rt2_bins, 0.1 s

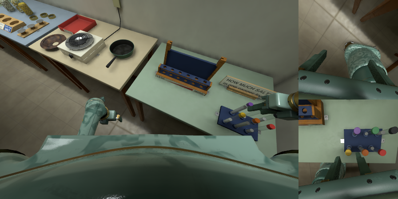R 258 -444 1014, 19 -5 -98, -25 -97 0, 40. L 278 240 775, 0 0 -100, 0 -100 0, 110. Base. Head 0 63. Camera 114 0 1397, 45 0 -89, 0 -100 0

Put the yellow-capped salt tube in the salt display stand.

0 128 128 128 128 128 128 163 128 128 126 128 128 128 0 128 128 128 128 128
